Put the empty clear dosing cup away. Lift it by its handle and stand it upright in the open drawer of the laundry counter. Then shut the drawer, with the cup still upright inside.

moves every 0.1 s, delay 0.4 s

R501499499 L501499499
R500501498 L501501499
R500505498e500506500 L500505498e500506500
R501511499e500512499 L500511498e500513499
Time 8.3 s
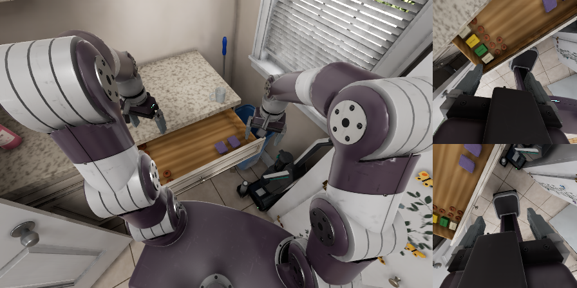C557 R540633342500600500597500474094e549539283 L440622345500600500597500474094e458532287

R501516499e500518499 L500516499e500518499
R500521499e500521500 L501521499e500520501
R500526499e500522502 L501526498e499522502
R501524499e500521501 L500523499e500521501
R501520499e500520500 L500519499e500520500
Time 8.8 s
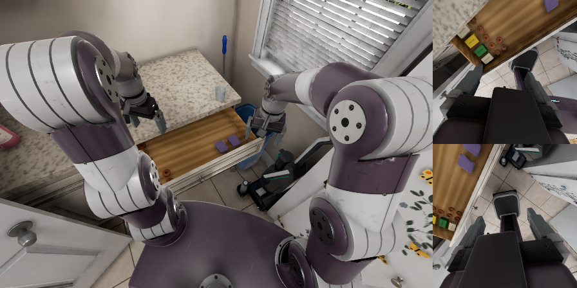C557 R541633342500600500597500474094e549538283 L440622345500600500597500474094e458531287

R500519498e500520499 L501518498e500520499
R500520498e500521500 L501519498e500521499
R501520499e500521500 L501520499e500521500
R501520499e500521500 L500520499e500521500
R500520499e500521500 L500520499e500521500
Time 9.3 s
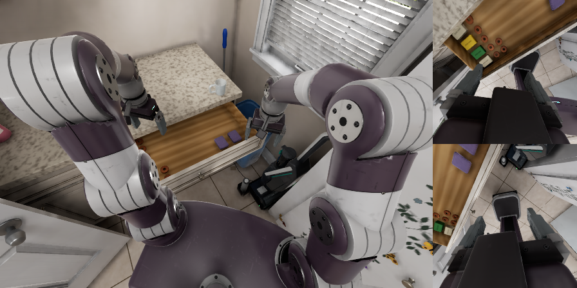C557 R541634342500600500597500474094e549539284 L440624345500600500597500474094e458531288

R500520498e500521500 L500520499e500521500
R501520498e500520499 L501520498e500521500
R501519499e500520499 L501519498e500521499
R500519499e500521499 L501518499e500520499
R500519499e500521499 L500519499e500520500
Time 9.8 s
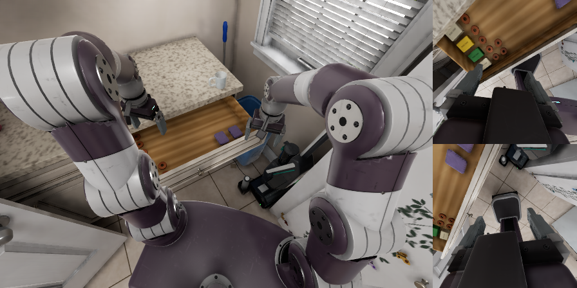C557 R540634342500600500597500474094e549540284 L440624345500600500597500474094e458532288

R500520499e500521500 L500520499e500521500
R501518499e500520499 L500519499e500521499
R501515499e500519497 L501515499e501520497
R501510499e500514497 L501509498e501515497
hold
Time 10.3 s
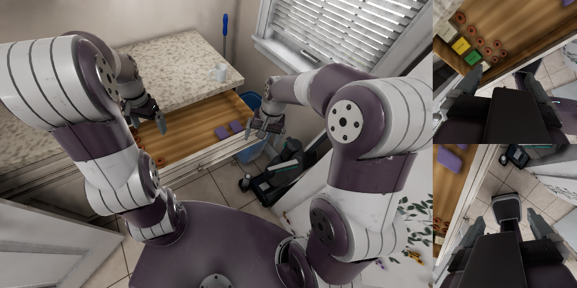C557 R540634342500600500597500474094e549539284 L440624345500600500597500474094e458531288

R500500498
hold
hold
hold
L503499505
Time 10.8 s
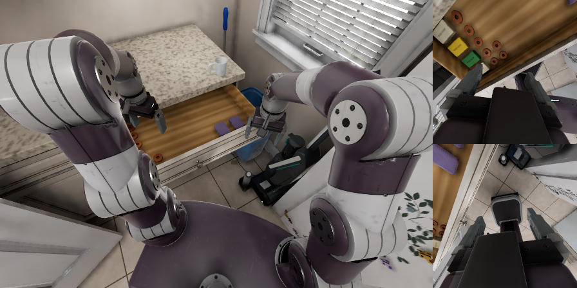C557 R541632342500600500597500474094e549539283 L440622345500600500597500474094e458532287

L507498514502500500500
L513497525505501498500
L518497535507503497488
L522496543510504496500
L525496548513504494488
L525495549514504494500
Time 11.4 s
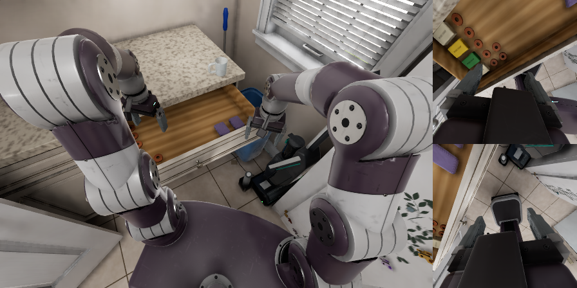C557 R540633342500600500597500474094e549539283 L442622349500600502597500474094e458533290

L525495550514504494488
L526496550515504494500
L526497551515504494488
L525497550514504494500
L526497550514505494489
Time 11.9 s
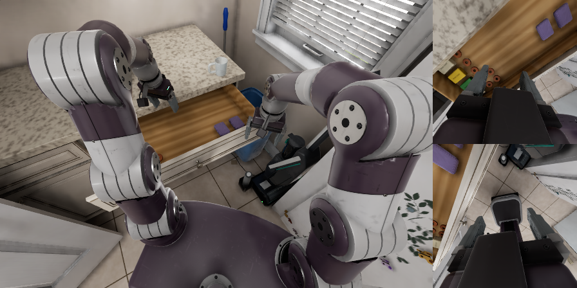C557 R540633341500600500597500474094e549539283 L452620371508598519595498468070e459535299

L526498549515504494500
L526499549515504494500
L525501549515504494500
L524504546514504494500
L520508538511503495500
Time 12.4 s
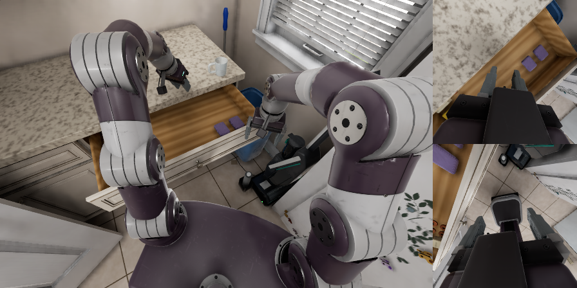C557 R540633341500600500597500474094e549539283 L465619399520589540592498460035e460542312

L516509530508502496500
L512509520506501498500
L508508511
L503503504
L501500501
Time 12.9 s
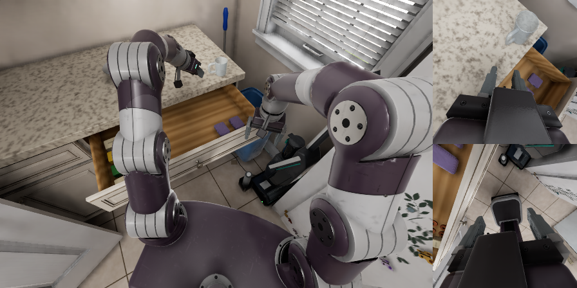C557 R540633341500600500597500474094e549539283 L477621424531576558588499453035e462553326

L500499499
hold
L500499499
L502502502
L504506506
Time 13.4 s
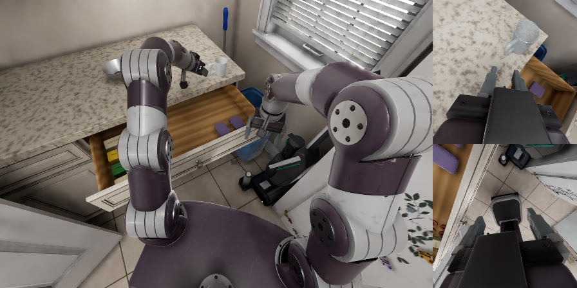C557 R540633341500600500597500474094e549539283 L480625430533572561588500452035e463558331

L507511513
L510514519
L512512521
L512507519
L510502516
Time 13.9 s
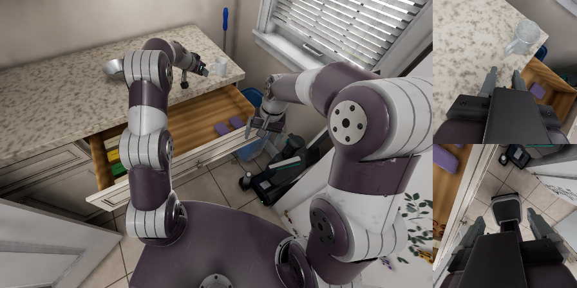C557 R540633341500600500597500474094e549539283 L481626432533572561588500452035e463560332

L508500512
L505499507
L503499503
hold
L501499499
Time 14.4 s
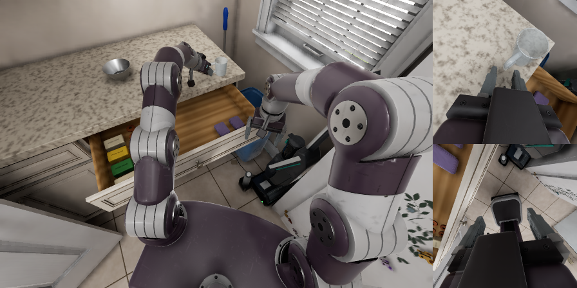C557 R540633341500600500597500474094e549539282 L486632442533572561588500452035e465571340

hold
L500499499500500500491
hold
hold
L501498499500500500491
hold
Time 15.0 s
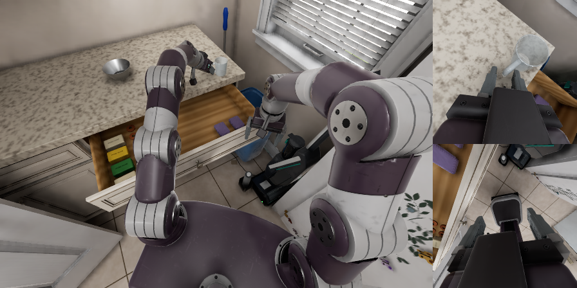C557 R540633341500600500597500474094e549539282 L487632445533572561588500452035e466575342

L500499498501500500492
L500499498
L500499499500500500495
hold
L500499499500500500495
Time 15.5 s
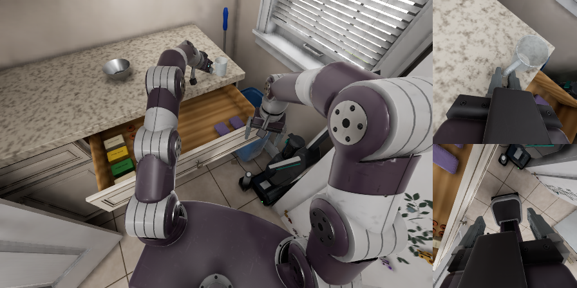C557 R540633341500600500597500474094e549539282 L487632445533572561588500452012e466575342

hold
hold
hold
L501499498
L501498497
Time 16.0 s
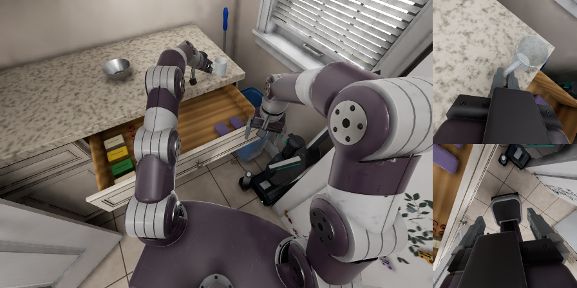C557 R540633341500600500597500474094e549539282 L487632445533572561588500452012e466575342

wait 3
L500495498
L500490498
L499483497
L498478495
L497475492
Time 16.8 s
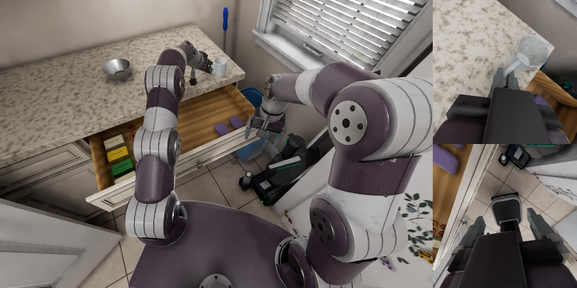C557 R540633341500600500597500474094e549539282 L487632445533572561588500452012e466574342

L497475491
L497481492
L498487494
hold
L500497498
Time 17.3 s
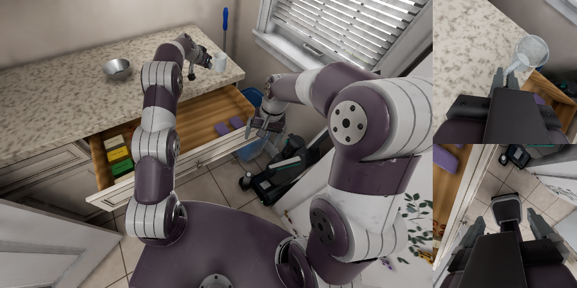C557 R540633341500600500597500474094e549539282 L486623443533572561588500452012e466569339

hold
hold
R494501497501499500493 L497498493
R488503494502498500486 L494497486
R482504492505494501500 L488496476500501500500
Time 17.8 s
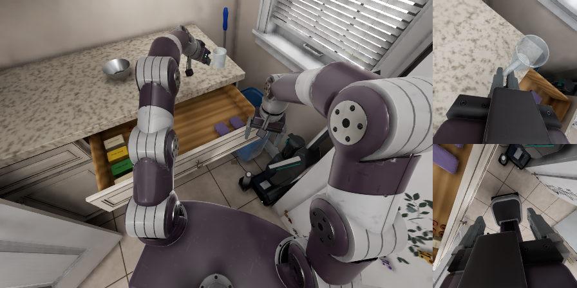C557 R540633341500600500597500474094e549539282 L485618441533572561588500452012e465565337

R479505492507490501493 L483496466500502500500
R477505492509487501500 L479496458500503500500
R476506492511486502492 L477497453499504500500
R475506493511485502500 L476499452499504500500
R475506493511485502493 L476500452499504500500
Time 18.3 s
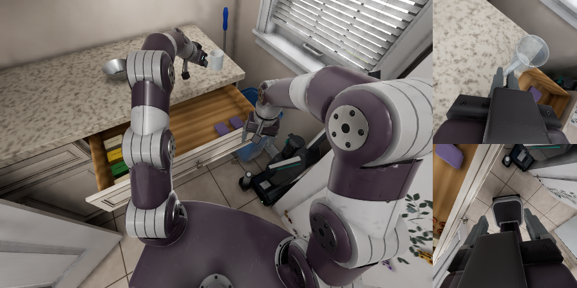C557 R533635339499600507598502483073e546538279 L481617431534571561587500451012e462556329

R475507492511485502500 L476503452499505500500
R475507492512485502500 L477507453499505500500
R475507493511485502500 L479518456499505500500
R476507493511485502500 L482529462499505500500
R476508494511485502500 L487539471499504500500
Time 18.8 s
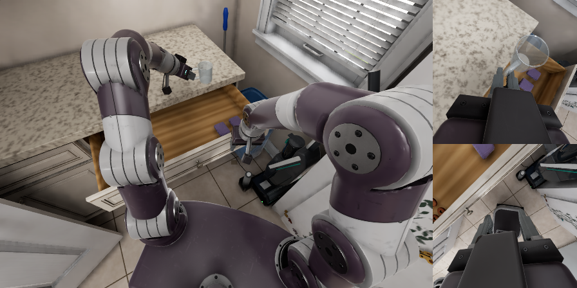C557 R521638336493597523600505508058e544537274 L470617409538571559584500446012e458546316

R475509493511486502500 L491545479500504500500
R473511492510487502500e498507494 L495547487500504501500e489518520
R472512490509488502500 L499544493500503501500
R464520489507489502500 L500545496500502500500
R460527488 L500548497
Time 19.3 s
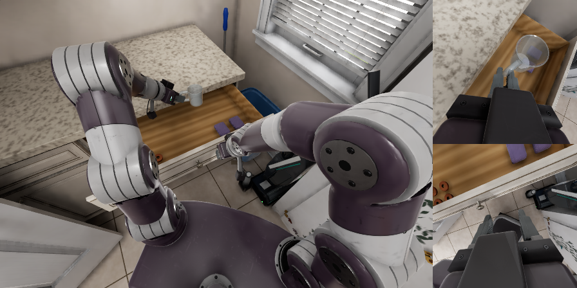C557 R506643332481589541592503538058e540538271 L460634389543572555579500438012e451546310

R467528491 L500549498
R476527496 L500546499
R485523500 L501537499
R493517501 L501525499
R498509501 L501515498
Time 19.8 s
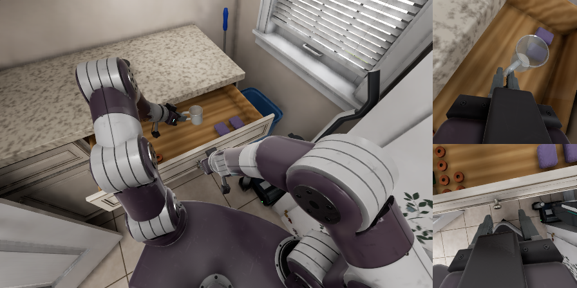C557 R490653328474585546587500550058e536550268 L459658388545572553576500435012e446557320

L501509498
L500506499
L500504500
L501502499
L501500499
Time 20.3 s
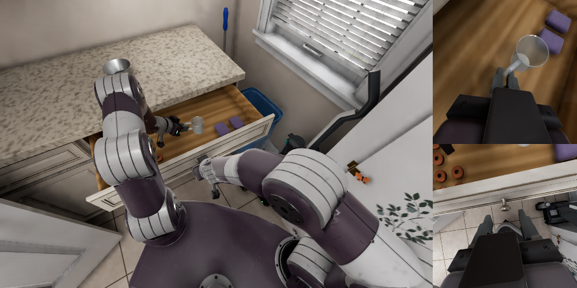C557 R484663328473585546587500550058e531561269 L460674387545572553576500436012e444570327

hold
hold
hold
hold
R501499498
hold
